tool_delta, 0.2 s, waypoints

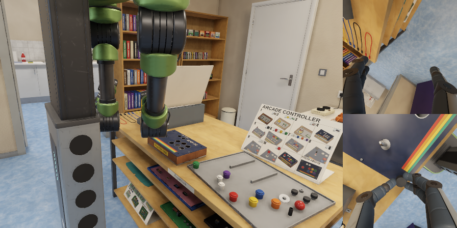R -91 476 1197, 0 100 0, -26 0 -96, 14, tips 0 -15 145, 12 15 146, -12 16 146. L -425 425 1325, -17 83 53, -50 39 -78, 126, tips 0 75 145, 12 -74 147, -12 -74 147. Base. Camera 1366, 1 29 96, 100 -4 0

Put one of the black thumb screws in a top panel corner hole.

R500500510500500500486t500510496i500492497m500491496 B500500500
